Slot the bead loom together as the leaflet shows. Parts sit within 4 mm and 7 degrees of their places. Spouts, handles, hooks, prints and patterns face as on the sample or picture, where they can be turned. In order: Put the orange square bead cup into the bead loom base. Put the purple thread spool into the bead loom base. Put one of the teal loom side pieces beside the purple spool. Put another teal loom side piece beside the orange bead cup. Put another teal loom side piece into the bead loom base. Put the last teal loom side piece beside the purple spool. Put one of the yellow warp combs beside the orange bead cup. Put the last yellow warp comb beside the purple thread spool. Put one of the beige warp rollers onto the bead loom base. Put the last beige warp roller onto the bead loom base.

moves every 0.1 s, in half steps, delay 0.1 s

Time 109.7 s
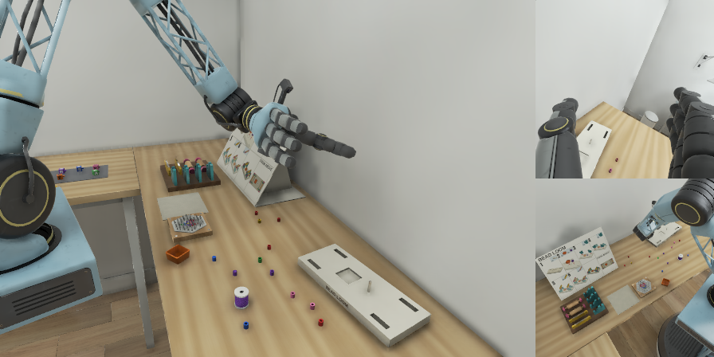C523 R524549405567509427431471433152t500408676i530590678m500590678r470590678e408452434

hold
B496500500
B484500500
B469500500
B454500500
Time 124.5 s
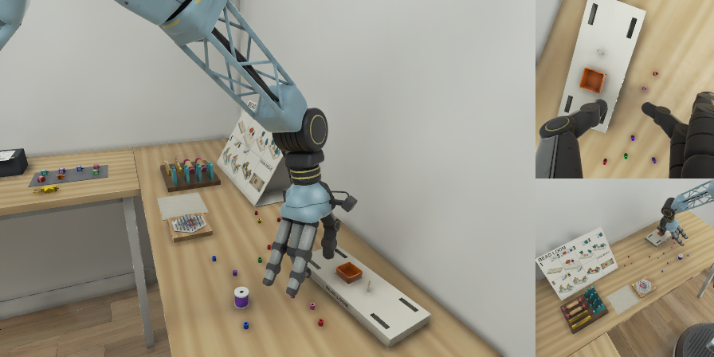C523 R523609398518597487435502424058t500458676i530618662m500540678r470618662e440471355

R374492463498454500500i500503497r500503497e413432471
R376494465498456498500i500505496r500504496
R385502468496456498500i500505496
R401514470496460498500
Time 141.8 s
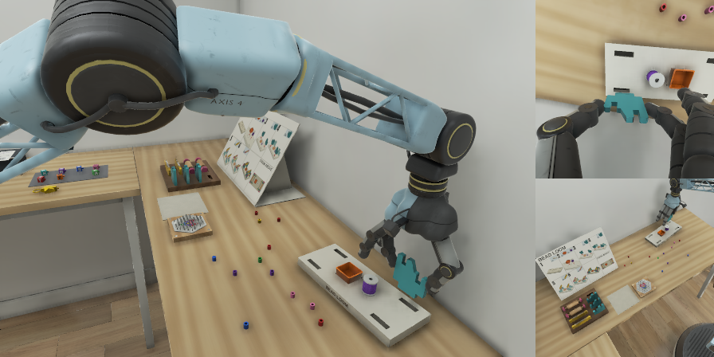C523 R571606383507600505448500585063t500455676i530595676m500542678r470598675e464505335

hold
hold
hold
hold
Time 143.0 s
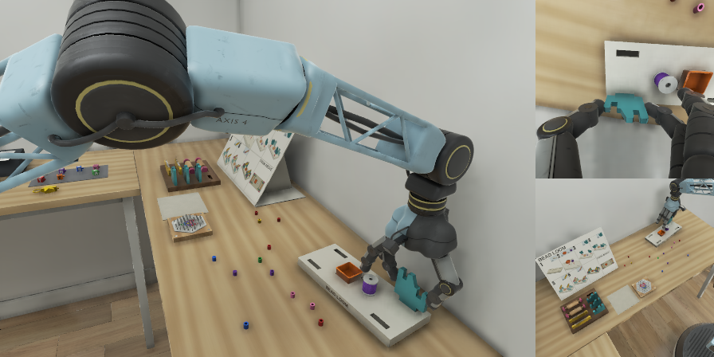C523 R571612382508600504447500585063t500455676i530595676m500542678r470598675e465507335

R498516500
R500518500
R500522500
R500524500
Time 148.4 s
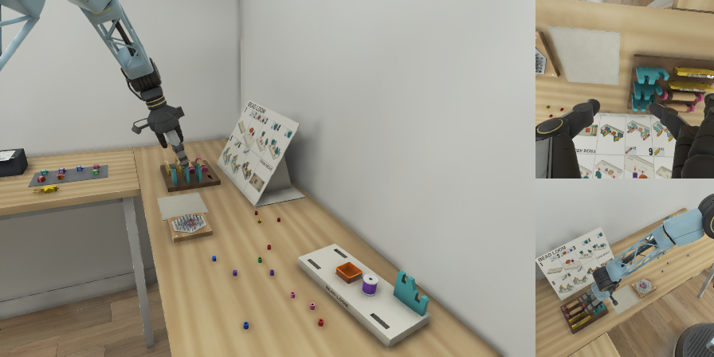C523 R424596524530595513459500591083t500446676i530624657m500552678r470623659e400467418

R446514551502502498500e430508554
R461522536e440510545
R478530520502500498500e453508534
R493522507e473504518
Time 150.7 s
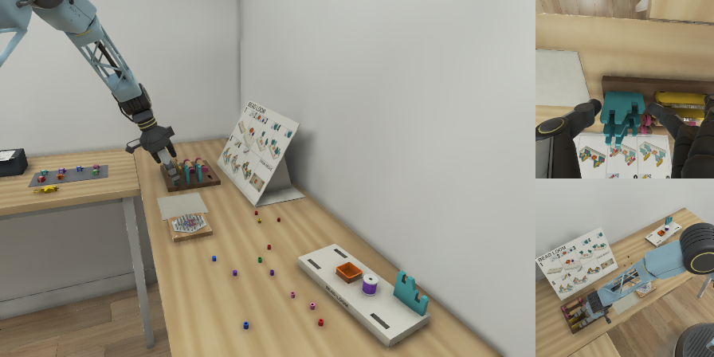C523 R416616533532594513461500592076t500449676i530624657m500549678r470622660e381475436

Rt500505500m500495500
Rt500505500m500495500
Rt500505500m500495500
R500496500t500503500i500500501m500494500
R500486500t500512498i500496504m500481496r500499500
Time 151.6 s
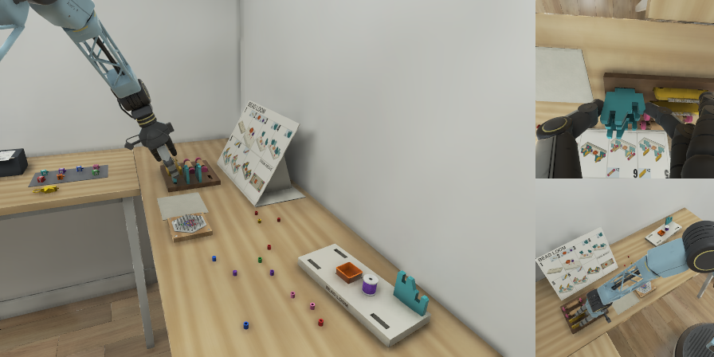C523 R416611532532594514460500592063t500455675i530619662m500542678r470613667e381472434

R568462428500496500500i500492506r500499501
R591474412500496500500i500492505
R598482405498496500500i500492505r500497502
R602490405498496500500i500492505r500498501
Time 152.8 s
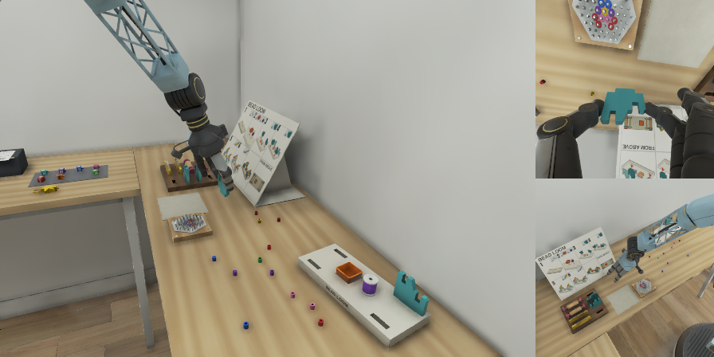C523 R469600482530594517452499588063t500455675i530595676m500542678r470602673e405457396

R609500412500498500500r500496501
R609500414
R611500414500498500500r500496501
R609502416
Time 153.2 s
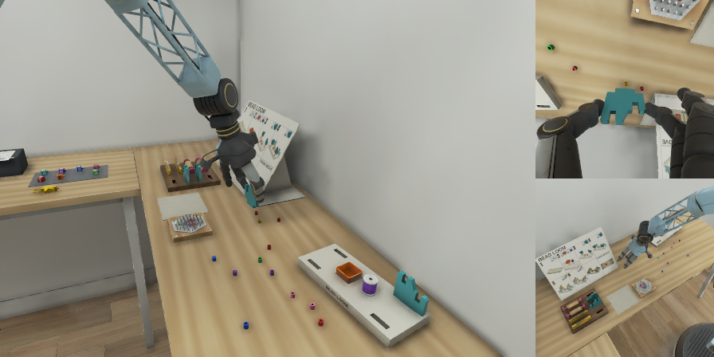C523 R494600462529594517451499587063t500455675i530595676m500542678r470596675e419459381

R609504418500498498500
R611504418
R611504418502498500500
R613504418502498500500
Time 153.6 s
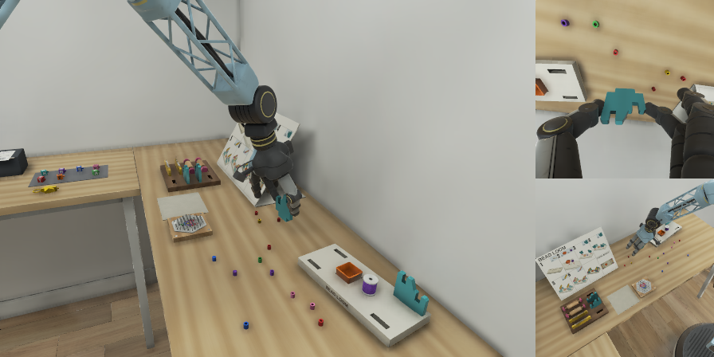C523 R514601447529594517449500586063t500455675i530595676m500542678r470594676e428463372

R611506418
R604512427500498498500e561550436
R590520432e564558426
R562530450e553554435
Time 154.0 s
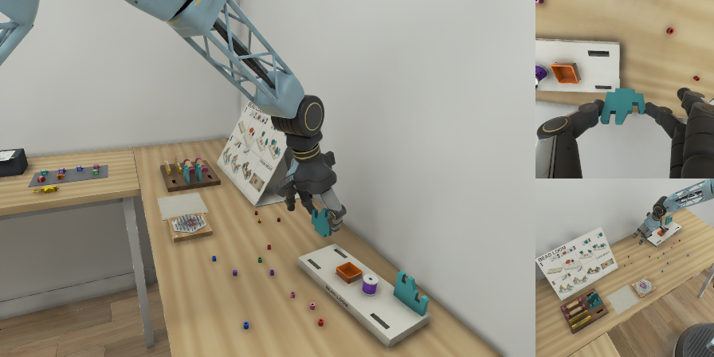C523 R536602432529594518448499585063t500455675i530595676m500542678r470594676e441472359

R532532475e537540459
R508522495
hold
hold
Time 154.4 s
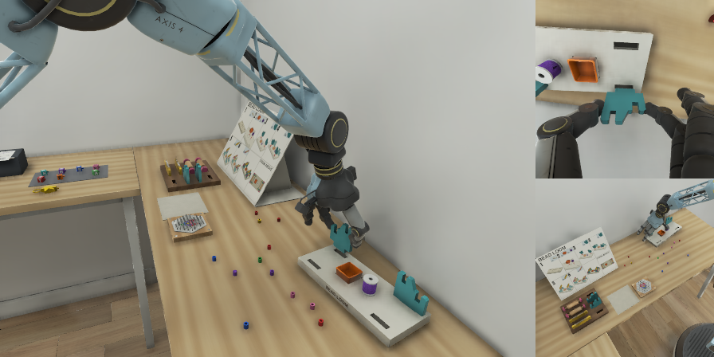C523 R545608425529594519448499585063t500455675i530595676m500542678r470594676e449481350

R500498500
hold
R502504500
R502512502498498500500
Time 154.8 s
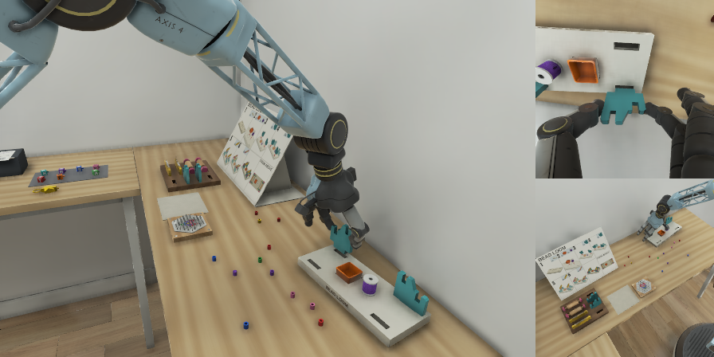C523 R545608425529594519448499585063t500455675i530595676m500542678r470594676e449481350

R504516502
R502516502
R500514500
R498512500
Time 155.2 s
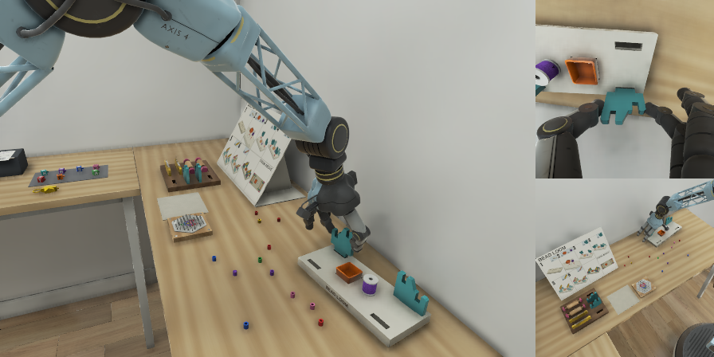C523 R545611425529594518447500585063t500455675i530595676m500542678r470594676e451483351

R500512500
R500514500
R500516500
R498518500
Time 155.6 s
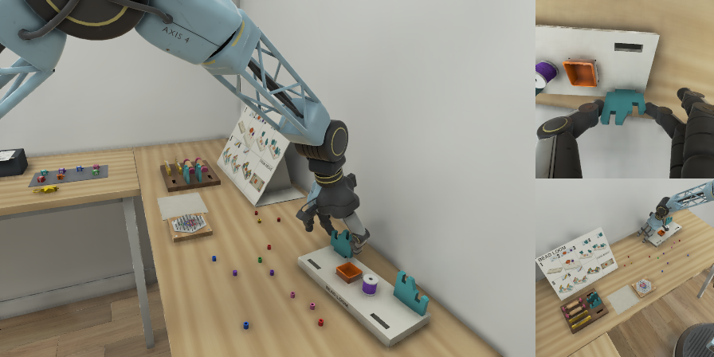C523 R545612425529594518447500585063t500455675i530595676m500542677r470594676e451483351

R498520500
R498522500498500502500
R500524500
R500524500
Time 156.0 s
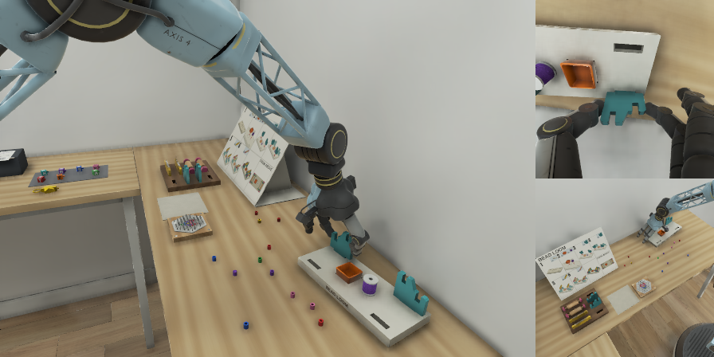C523 R545614425529594518447500585063t500455675i530595676m500542677r470594676e452484351

R498522498
R498520498
hold
hold
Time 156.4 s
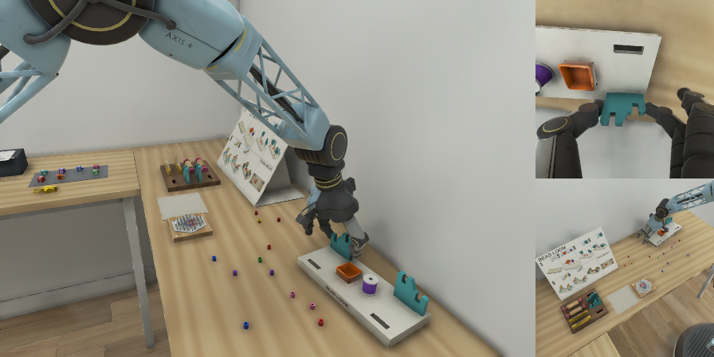C523 R545615425529594518447500585063t500455675i530595676m500542677r470594676e452484352

R500510500t500512498m500482497
R498502500500500500500t500501500m500499500
R498502500t500499500m500500501
Rm500500501
R500502500t500499500m500500499
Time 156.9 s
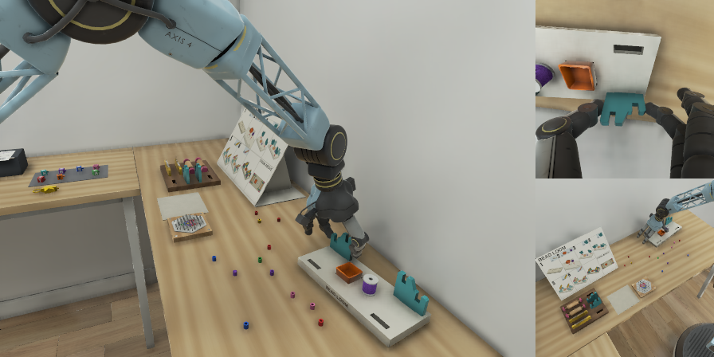C523 R545615425529594518447500585067t500453676i530595676m500544678r470594676e452484352

Ri500502499m500500499r500502499
Rt500496500i500504498m500504500r500504498
R500496500t500491500i500515492m500509500r500514493
R500478500t500484500i500529481m500507500r500529482
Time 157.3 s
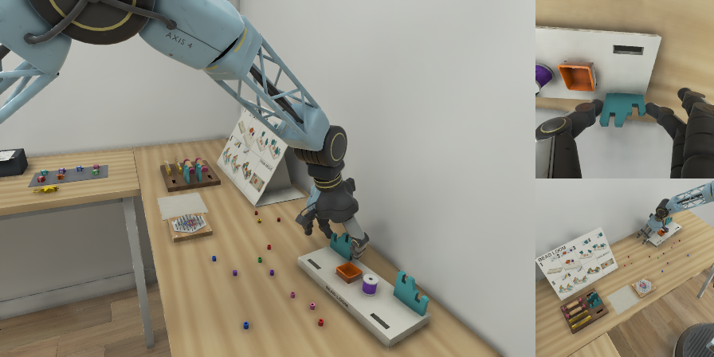C523 R545615425529594518447500585072t500451675i530597675m500546678r470597674e452484352

R500458500t500491501i500522485m500497500r500523486
R498438500t500492500i500514489m500501501r500514489
R491432509t500501500
R465432533500502500500t500505500i500503498r500503497
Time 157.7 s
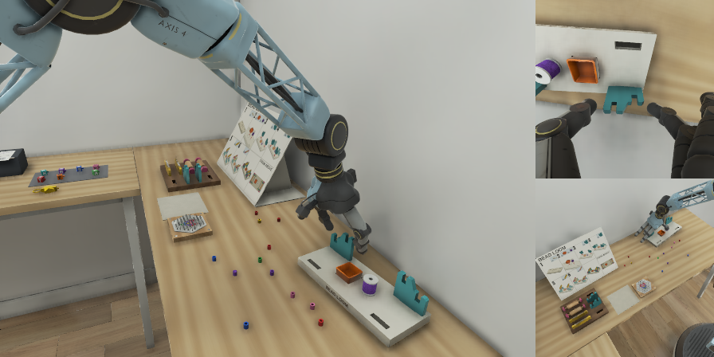C523 R545608425529594518447500585086t500439676i530622659m500549678r470622660e449481350

R437442560t500506500m500502500
R413460582500504500500t500502500m500499500
R406478591t500507500i500497503m500488499r500502498
R402492595500504502500t500501500i500499500m500501500r500504496
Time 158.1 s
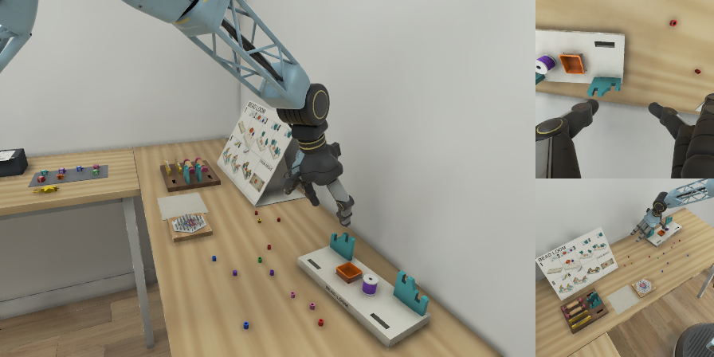C523 R534596435530594518449500586085t500443676i530625657m500551678r470621660e441472355

R400498595t500502500m500504500r500503497
R400500593500502502500r500503497
R400500593498502500500i500502499
R400502593498504500500r500503497
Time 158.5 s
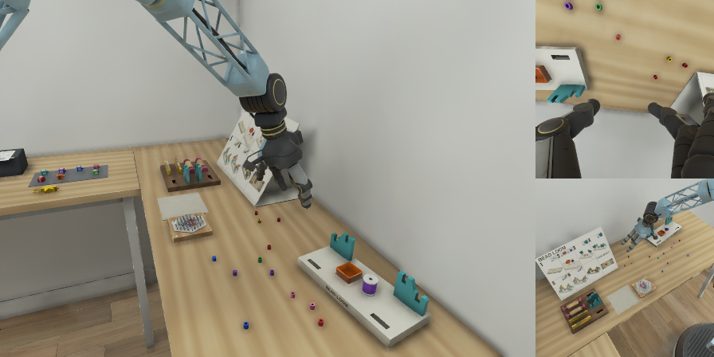C523 R514595454530594517450500587082t500446676i530624657m500551678r470619662e432465368

R400502595r500503497
R400502593500502502500r500503497
R402500593500502502500r500503497
R400500593500504500500
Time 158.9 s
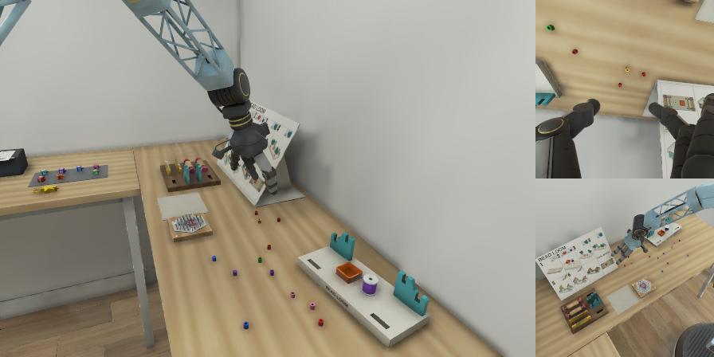C523 R491595475530594516453500588083t500446676i530625657m500552678r470616664e422462385

R400500593r500505496
R400500593500502500500r500506495
R402500593500502502500r500505496
R400500595502504502500r500505496
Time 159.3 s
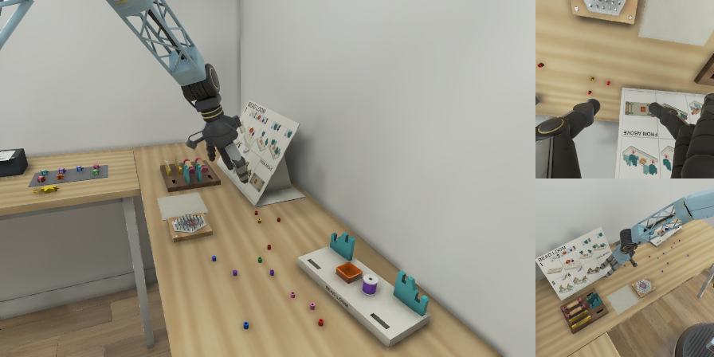C523 R474595492531594515455501589083t500446676i530625657m500552678r470618663e415462395

R400500593r500505496
R400500593500502500500r500505496
R402502591500502500500
R400502593500504500500
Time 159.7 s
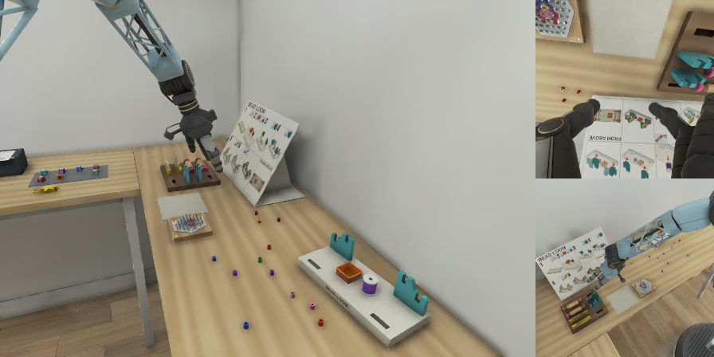C523 R453595511531594515457500590083t500446676i530625657m500552678r470623659e408465408

R402502593r500502498
R405510589502502500500
R416518578502502500500
R444528551
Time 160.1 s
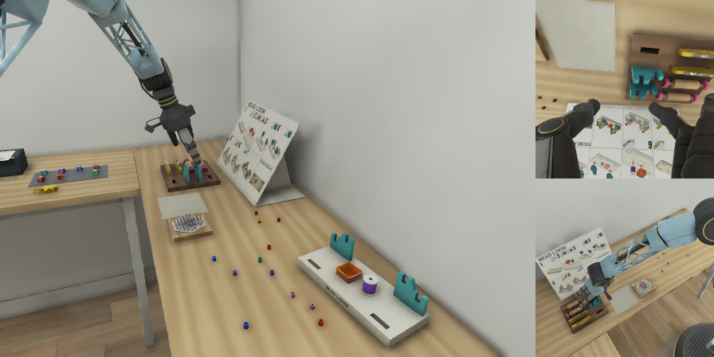C523 R434596529531594514459500591083t500446676i530625657m500552678r470623659e401470422

R472532527
R495524506
hold
hold
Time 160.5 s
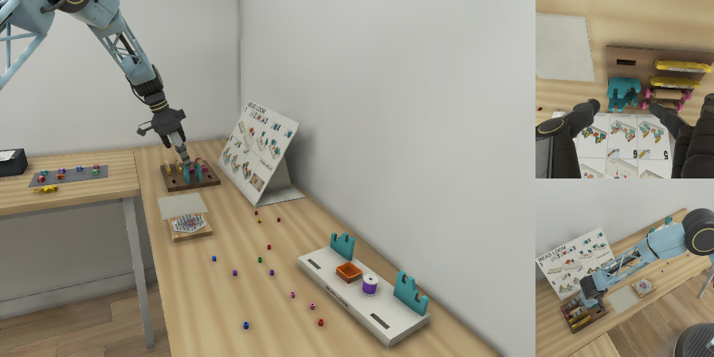C523 R426602537531594514460500591083t500446676i530625657m500552678r470623659e398475429

hold
R502500500500502500500
R500500500
R500500500500500500500
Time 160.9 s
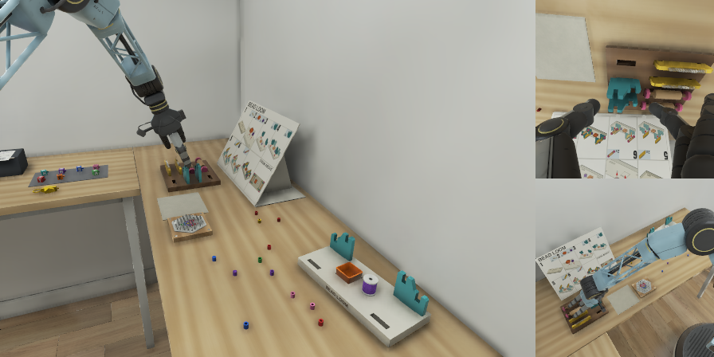C523 R426602537531594514460500592083t500446676i530625657m500552678r470623659e398475429

R500508498
R502524500500500500500
R502540502500502500500e490516521
R502548502e482516526
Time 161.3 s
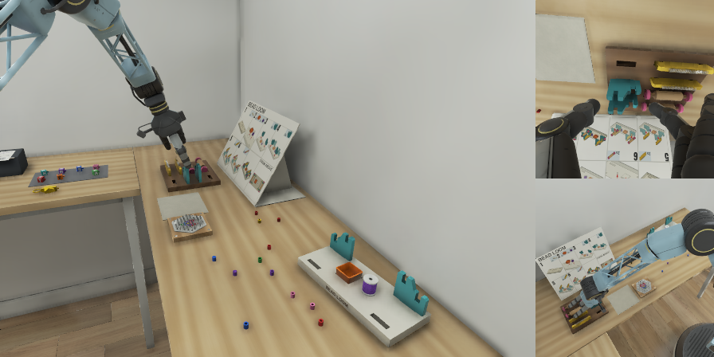C523 R426605537531594514460500592083t500446676i530625657m500552678r470623659e398477431

R500544500e478514524
R500538498e484512521
R500528500e489510515
hold
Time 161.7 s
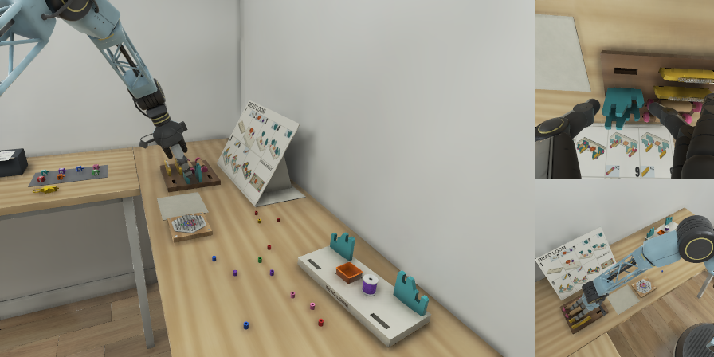C523 R426614537531594513461500592083t500446676i530625657m500552678r470623659e394480435

hold
hold
hold
R500502500t500501500m500498500r500502498
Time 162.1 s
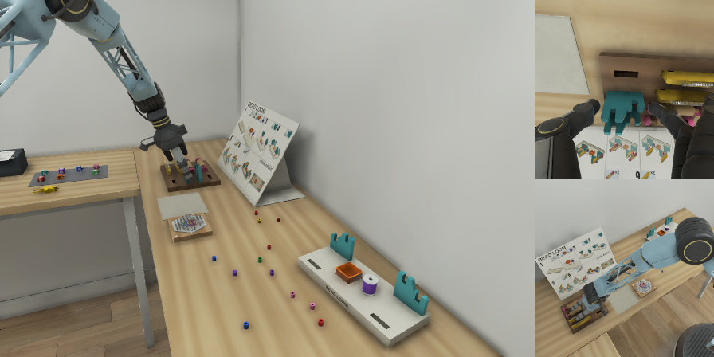C523 R426615537532594514461500592083t500446676i530625657m500552678r470623659e394480435

R500504500t500505500m500495500
R500504500
Rt500505500m500495500
R500500500t500505500m500495500
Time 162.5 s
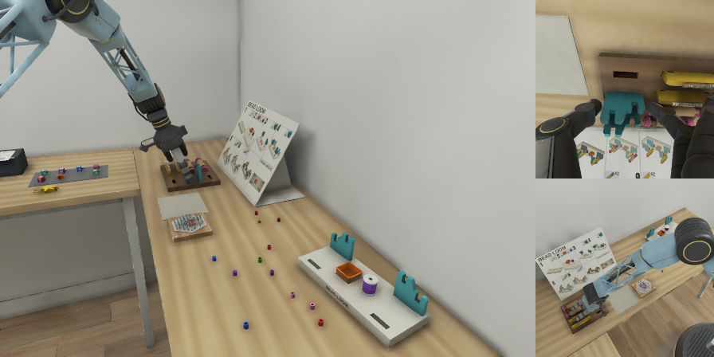C523 R426615537532594514461500592074t500450676i530625657m500547678r470622659e394480436

Rt500505500m500495500
Rt500505500m500495500
R500498500t500500499m500495500
R500486500t500508499i500498501m500488498r500501499
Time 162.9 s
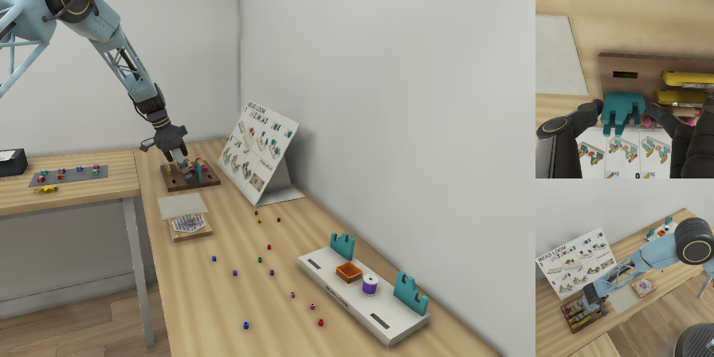C523 R426615537532594514461500592067t500453676i530625657m500544678r470622659e394480436

R500472498t500517497i500495504m500475494r500498502
R504458496t500525495i500493506m500466490r500494505
R511452487i500492506r500492506
R531452461500498500500t500525495i500492506m500465490r500492506
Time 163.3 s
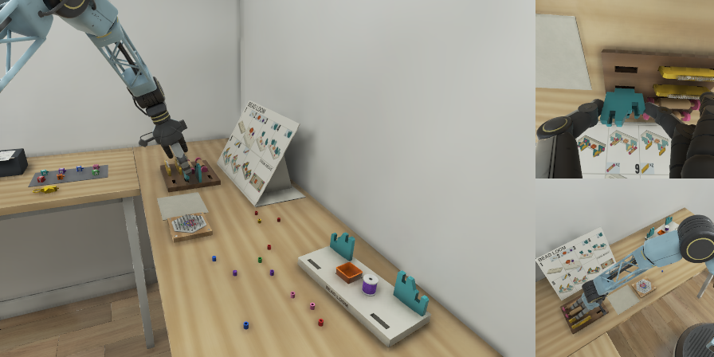C523 R427608536532594514461500592063t500455676i530618663m500542678r470615665e394477432

R554454433500496500500i500492506r500494504
R572464409i500492505r500498501
R582480403500498500500i500492505
R583494398498498500500i500492505r500503498
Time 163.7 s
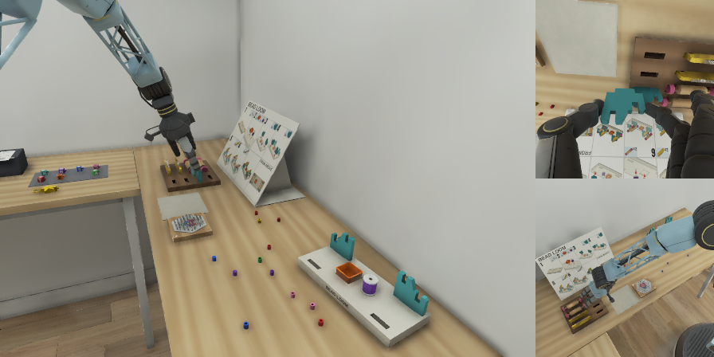C523 R440601520531594515458499591063t500455676i530608670m500542678r470604673e399467419

R585498396498496500500i500492505
R585498396i500492504r500504497
R585500396500498502500
R583500398500498500500i500496502
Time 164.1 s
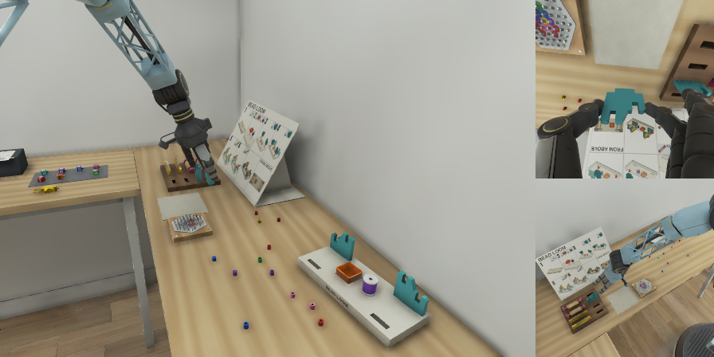C523 R455601502531594515456500590063t500455676i530599674m500542678r470604673e403463409

R585502398498498500500i500496502
R583500398498498500500
R583500396500498500500
R585500396500496500500
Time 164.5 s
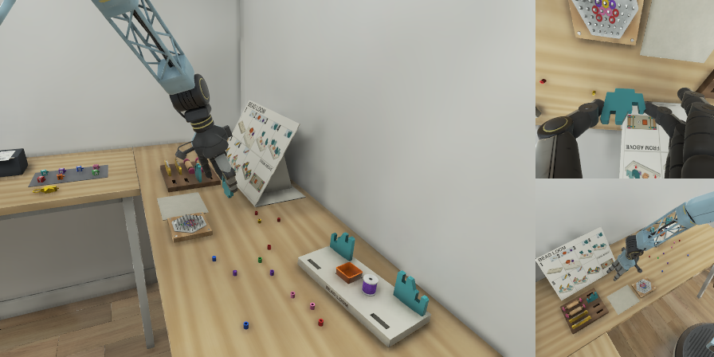C523 R472601481530594516455500589063t500455676i530595676m500542678r470602674e410459396

R583500396
R585500398500498500500
R583500396500498500500
R583500396500496500500
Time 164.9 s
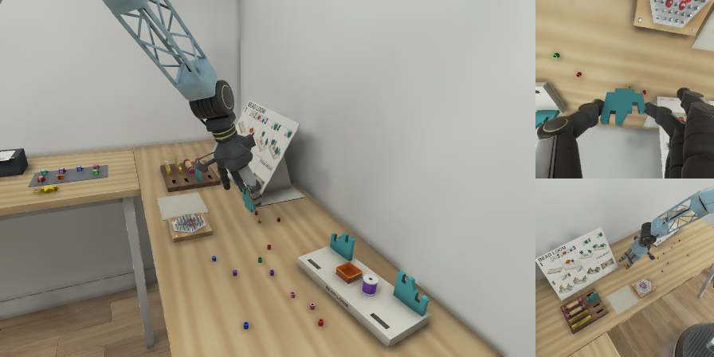C523 R491601458530594517452499588063t500455676i530594677m500542678r470602674e418458378

R585500398
R585500398500498500500
R583502396500498500500
R583502396500496500500
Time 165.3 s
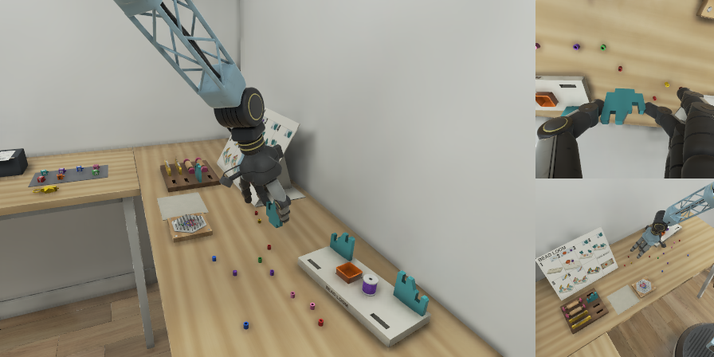C523 R506601440529594517451499587063t500455676i530594677m500542678r470602674e424459367

R583502398
R578508403500498498500
R569518416500498498500
R547528442e536530453
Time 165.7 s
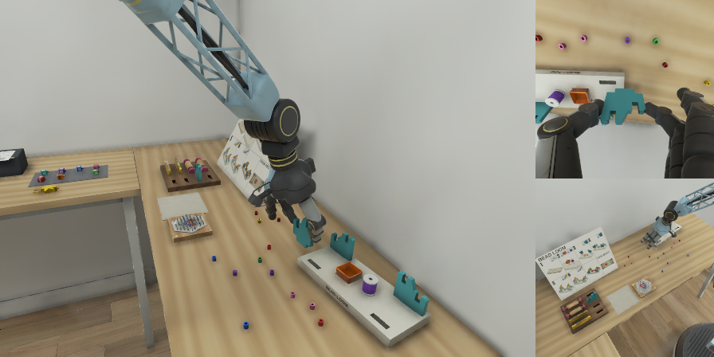C523 R524603418529594518448499586063t500455676i530594677m500542678r470602674e434465349

R526532472500498500500e531528465
R507522491e519518484
hold
hold
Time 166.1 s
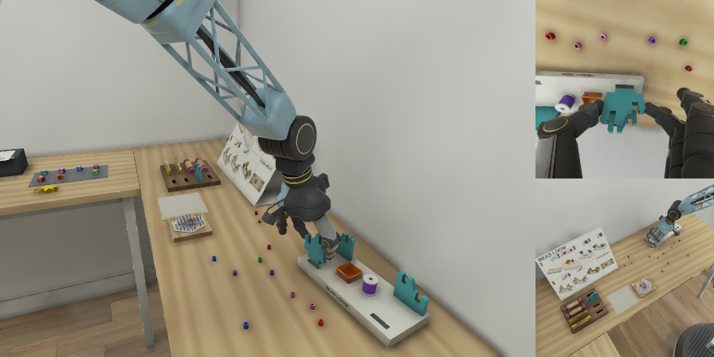C523 R527608414528594519448499585063t500455676i530594677m500542678r470602674e438469344

hold
hold
R500510500
R500518500498500500500
R500522500
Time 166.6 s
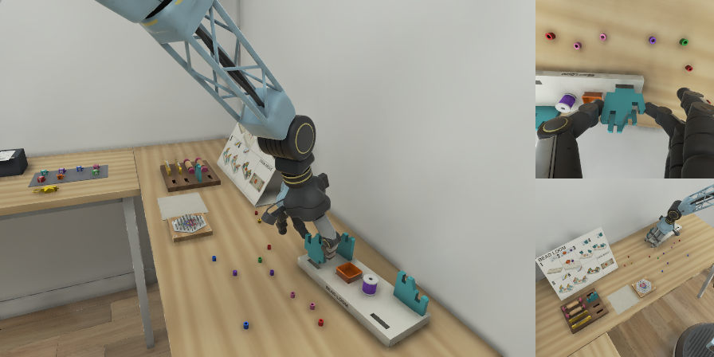C523 R527608414529594518448499585063t500455676i530594677m500542678r470602674e438469344

R500516502
R498512500
R500512500
R500514500
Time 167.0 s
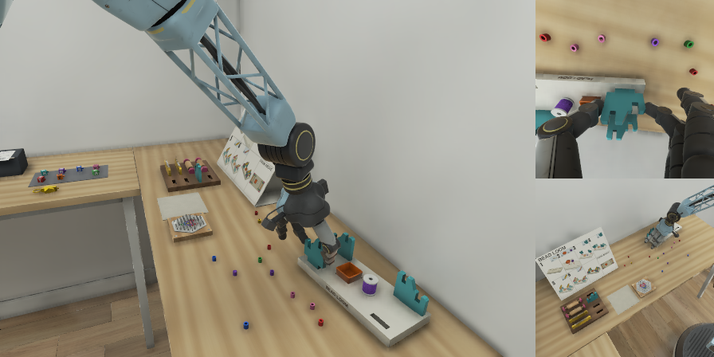C523 R527612414529594518448500585063t500455676i530594677m500542678r470602674e440471346

R500516500
R498518498500500502500
R498522498
R500524500
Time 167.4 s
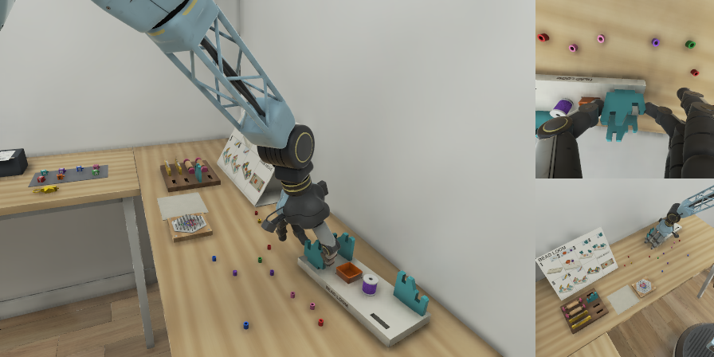C523 R527613414529594518448500585063t500455676i530594677m500542678r470602674e441471346

R500524500
R498526500
R498524498
R498522498
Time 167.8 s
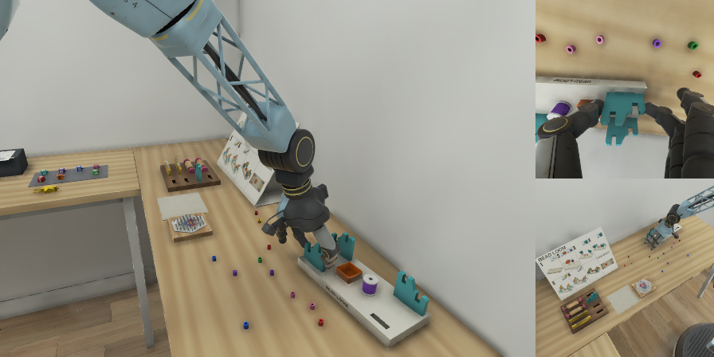C523 R527614414529594518447500585063t500455676i530594677m500542678r470602674e441472347

hold
hold
hold
R500508500t500518497m500473494r500505497
R500502500500500500500t500506499m500490499r500502499
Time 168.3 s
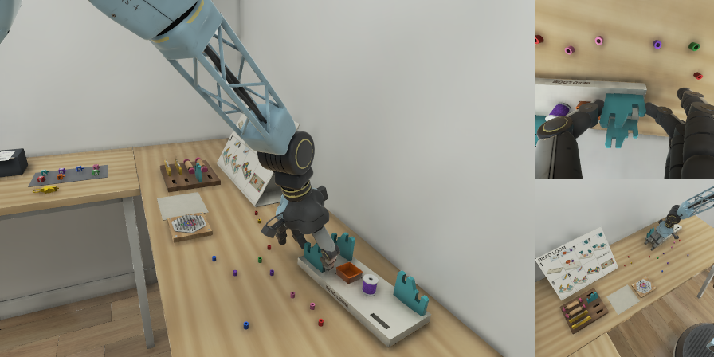C523 R527615414529594518448500585063t500455676i530594677m500542677r470602674e442472347

Rt500499500m500500501r500501500
Rm500500501r500499501
Rt500499500m500500499
Rm500500499
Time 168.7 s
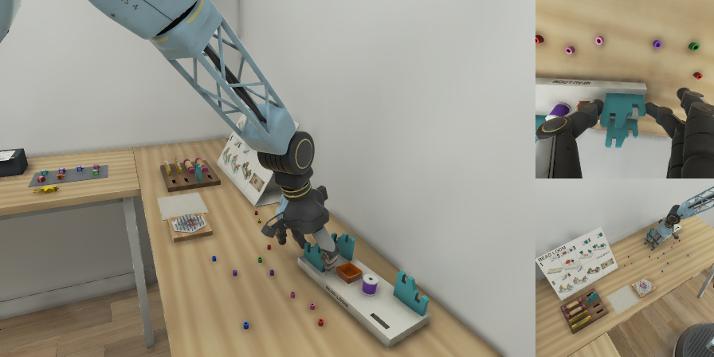C523 R527615414529594518448499585067t500453676i530594677m500544679r470603674e441472347

Rt500497500i500506497m500502499r500504497
R498496500t500493500i500514493m500507500r500509494
R498480500t500491500i500517491m500508500r500515490
R500460500t500495500i500516490r500521485
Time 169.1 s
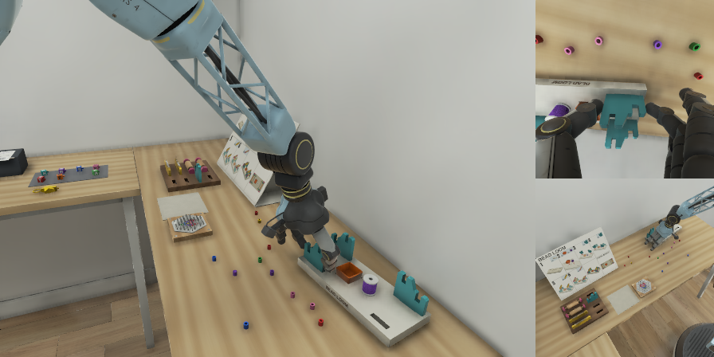C523 R527615414529594518448500585072t500451676i530601674m500547678r470601675e441472347

R500444500i500513491m500502500
R495438508500500502500i500510492r500508494
R473442536498502504500i500509493r500505495
R452456568497504506500r500504496
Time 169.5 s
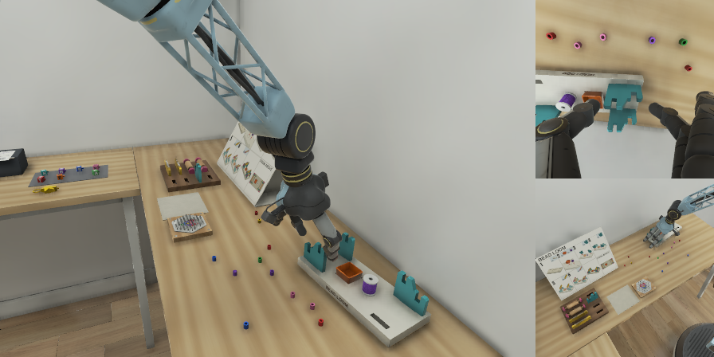C523 R527605415528594518448499585083t500446676i530619662m500552678r470620661e437468344

R434474598497502508500i500503497
R427490607497502508500i500502498
R425496607497502508500i500503497
R425496609497504506500i500504496r500501499
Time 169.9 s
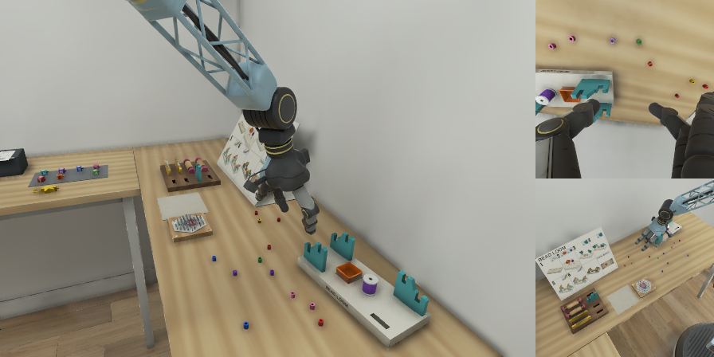C523 R513599434524596515450499586083t500446676i530622660m500552678r470624657e432464358

R425496607497504506500
R425498607497502508500i500504496
R425496607497502508500i500503497
R425496607497502508500
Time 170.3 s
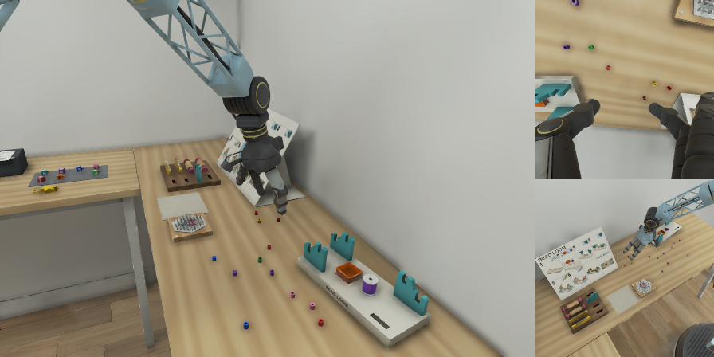C523 R500598453520597513452499588083t500446676i530622660m500552678r470625657e430464368

R423496607497502508500
R425496607497502508500
R425496607497504506500i500503497
R425498607497504506500
